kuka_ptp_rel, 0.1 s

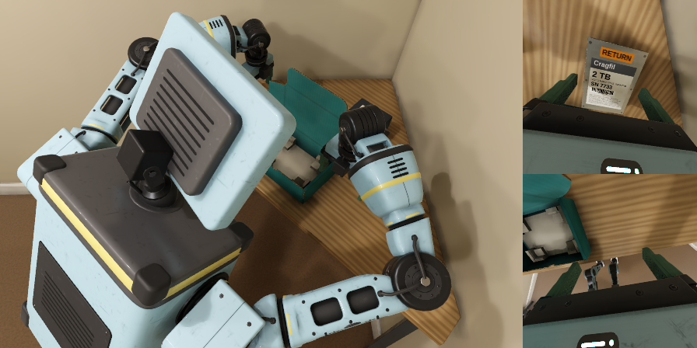R joints 131 38 -77 99 -80 106 -116, 514 -184 176, -1 1 -100, -1 -100 -1, 110. L joints 136 26 -109 56 -73 86 -60, 670 262 82, 0 0 -100, 100 5 0, 110. Torso joints 313. Base. Camera 26 -382 945, 40 39 -83, 69 -73 -1

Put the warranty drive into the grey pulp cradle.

L: PTP_REL {A1 -0.87, A2 -0.11, A3 -0.06, A4 0.10, A5 -0.36, A6 -0.85, A7 0.23}
